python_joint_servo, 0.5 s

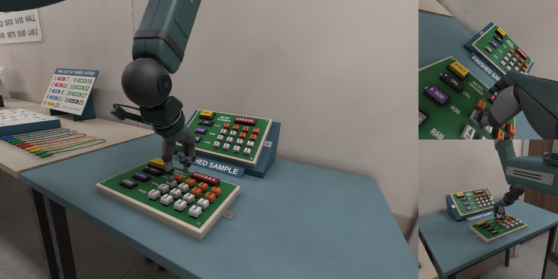R joints -5 73 136 -66 3, 371 42 52, 0 3 -100, 100 3 0, 24, tips 16 19 123, 15 72 126, 7 44 74. Torso joints 842. Base. Camera 22 -249 272, 82 50 -29, 53 -85 5
arm.servo_j([-0.079, 1.277, 2.366, -1.151, 0.057])
arm.gripper.move(0.024)
arm.move_thumb(0.016, 0.019, 0.123)
arm.move_index(0.015, 0.072, 0.126)
arm.move_middle(0.007, 0.044, 0.074)
torso.move(0.842)
base.move(0.000, 0.000, 0.000)

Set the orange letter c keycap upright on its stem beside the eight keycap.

arm.servo_j([-0.078, 1.237, 2.395, -1.115, 0.100])
arm.gripper.move(0.026)
arm.move_thumb(0.015, 0.019, 0.124)
arm.move_index(0.015, 0.071, 0.126)
